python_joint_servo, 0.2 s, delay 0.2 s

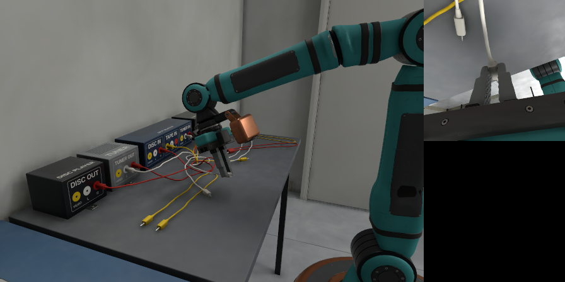R joints 2 -4 115 11 93 -158, 506 30 874, -40 21 -89, -44 -90 -1, 12. Camera 360 769 1198, 24 -93 -29, -97 -25 1
arm.servo_j([0.029, -0.064, 2.014, 0.195, 1.618, -2.751])
arm.gripper.move(0.012)

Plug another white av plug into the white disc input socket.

arm.servo_j([0.183, -0.118, 2.053, 0.454, 1.465, -2.158])
arm.gripper.move(0.000)
